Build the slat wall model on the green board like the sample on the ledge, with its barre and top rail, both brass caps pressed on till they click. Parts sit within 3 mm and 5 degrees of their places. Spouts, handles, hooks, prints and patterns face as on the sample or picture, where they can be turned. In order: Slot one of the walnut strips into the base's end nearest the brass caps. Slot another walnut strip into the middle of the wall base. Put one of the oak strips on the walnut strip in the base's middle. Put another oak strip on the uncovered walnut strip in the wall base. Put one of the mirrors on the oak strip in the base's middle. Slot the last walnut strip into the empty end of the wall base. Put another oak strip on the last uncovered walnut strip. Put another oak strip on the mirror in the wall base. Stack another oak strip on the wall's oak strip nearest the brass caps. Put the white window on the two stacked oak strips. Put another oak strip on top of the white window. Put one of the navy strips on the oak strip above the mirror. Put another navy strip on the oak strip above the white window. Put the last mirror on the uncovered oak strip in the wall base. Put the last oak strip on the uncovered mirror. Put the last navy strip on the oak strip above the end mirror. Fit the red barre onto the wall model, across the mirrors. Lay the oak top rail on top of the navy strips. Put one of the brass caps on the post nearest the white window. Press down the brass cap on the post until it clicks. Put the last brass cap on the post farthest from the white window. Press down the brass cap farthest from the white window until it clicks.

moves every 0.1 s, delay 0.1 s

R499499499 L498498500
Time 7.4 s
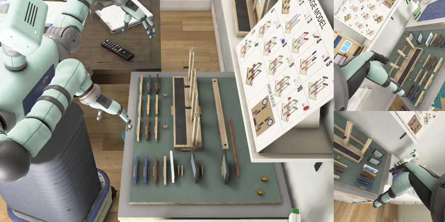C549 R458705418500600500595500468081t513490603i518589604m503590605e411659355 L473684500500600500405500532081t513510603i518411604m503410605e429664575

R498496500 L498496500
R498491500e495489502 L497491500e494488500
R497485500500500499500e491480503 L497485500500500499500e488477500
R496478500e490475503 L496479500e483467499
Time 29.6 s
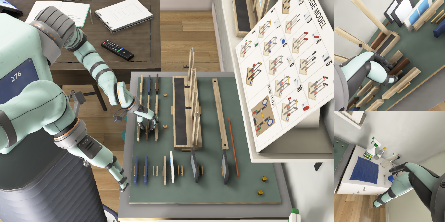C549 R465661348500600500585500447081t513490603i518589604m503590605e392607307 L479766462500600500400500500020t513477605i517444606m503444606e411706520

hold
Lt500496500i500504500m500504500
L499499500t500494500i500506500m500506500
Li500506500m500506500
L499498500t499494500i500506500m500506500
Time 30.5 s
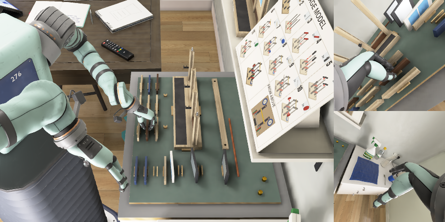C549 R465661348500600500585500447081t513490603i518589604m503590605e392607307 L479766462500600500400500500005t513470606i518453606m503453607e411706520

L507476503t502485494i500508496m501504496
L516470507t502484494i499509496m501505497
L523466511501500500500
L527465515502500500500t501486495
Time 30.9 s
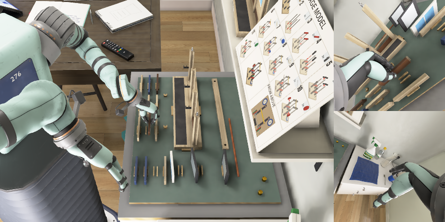C549 R465661348500600500585500447081t513490603i518589604m503590605e392607307 L484755464500600500400500500003t513469605i518453605m504453605e416703523

L529465518502500500500e526481513
L529465518e527478513
L529465518502500499500
L529465518502500499500
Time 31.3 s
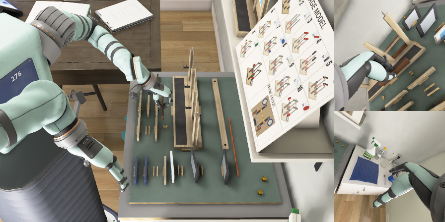C549 R465661348500600500585500447081t513490603i518589604m503590605e392607307 L498740471500600503400500500003t513469605i517453605m504453605e427694528

L529465518502500500500
L529465517
L529465518502500499500
L529467518
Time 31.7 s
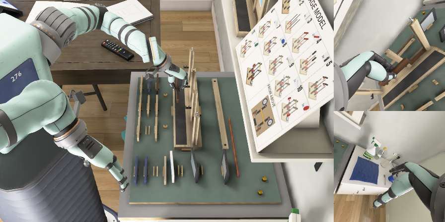C549 R465661348500600500585500447081t513490603i518589604m503590605e392607307 L510727478500600505400500500003t513469605i517453605m504453605e435687531

L527473516
L523481513501500500500
L515490508
L506497504
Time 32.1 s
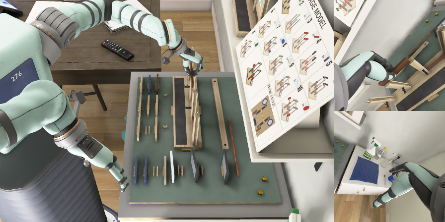C549 R465661348500600500585500447081t513490603i518589604m503590605e392607307 L523716486500600506400500501003t513469605i517453605m504453605e443678531

hold
hold
hold
hold
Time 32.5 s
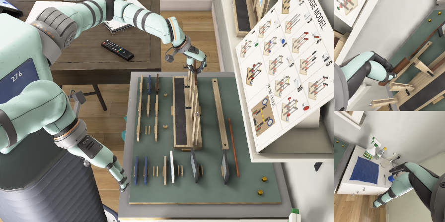C549 R465661348500600500585500447081t513490603i518589604m503590605e392607307 L524716486500600507400500501003t513469605i517453605m504453605e443678531

hold
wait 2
L498506499499500500500
L498512499498501501500
L498511499
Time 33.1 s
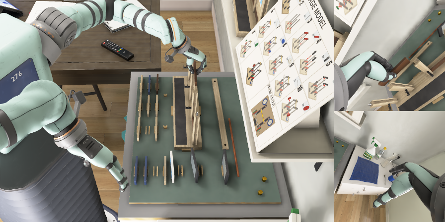C549 R465661348500600500585500447081t513490603i518589604m503590605e392607307 L524718486500600506400499501003t513469605i517453605m504453605e443680531

L498508499
L499506498
L499504498
L498504499498500500500
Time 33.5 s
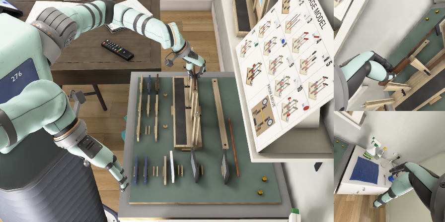C549 R465661348500600500585500447081t513490603i518589604m503590605e392607307 L524722486499600505400499501003t513469605i517453605m504453605e442682530

L498505500497500500500
L498506501496500500500
L499505501495500500500
L499502501
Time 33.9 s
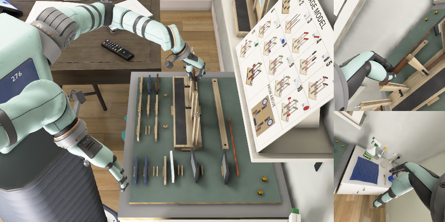C549 R465661348500600500585500447081t513490603i518589604m503590605e392607307 L524725486499600500400499501003t512469605i517453605m504453605e440685530

hold
hold
L498509499t503486494m500504498
L499521499
